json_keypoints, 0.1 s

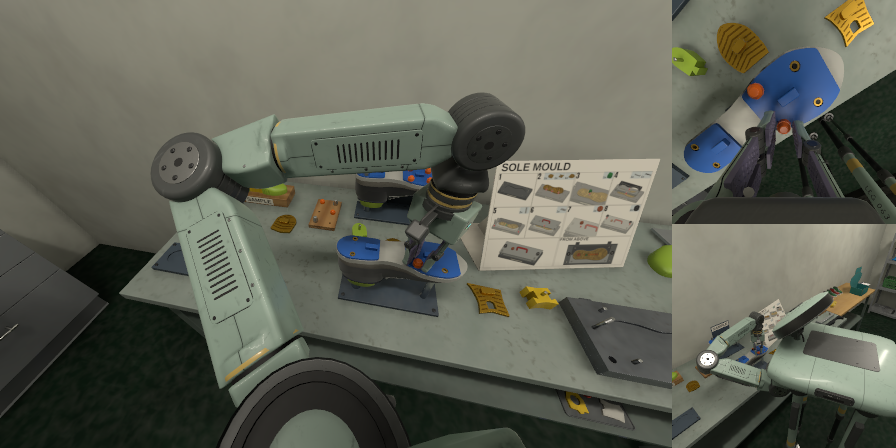R 458 -231 996, 0 1 -100, -86 -51 -1, 22. Base. Head -12 45. Camera 236 -17 1350, 69 -15 -71, -21 -98 0
{"arm": {"points": [457.2, -232.1, 1115.8, 475.6, -220.6, 996.0, 439.5, -241.8, 995.7]}, "base": [0.0, 0.0, 0.000], "head": [-0.208, 0.785]}

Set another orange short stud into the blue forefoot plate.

{"arm": {"points": [457.3, -232.1, 1114.0, 470.6, -209.0, 994.2, 443.5, -253.5, 993.9]}, "base": [0.0, 0.1, 0.000], "head": [-0.211, 0.784]}
